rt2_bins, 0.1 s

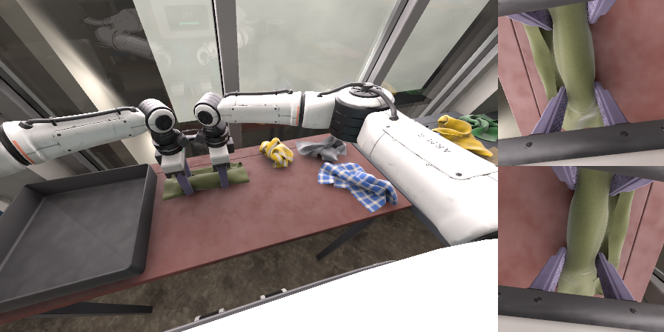R 511 -20 814, 0 0 -100, 100 0 0, 56. L 511 99 814, 0 0 -100, -100 0 0, 48. Base. Head -14 49. Camera 146 -19 1277, 64 -16 -75, -25 -97 0

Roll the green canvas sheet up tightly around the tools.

0 128 128 128 128 128 128 153 128 128 128 128 128 128 167 128 128 128 128 128
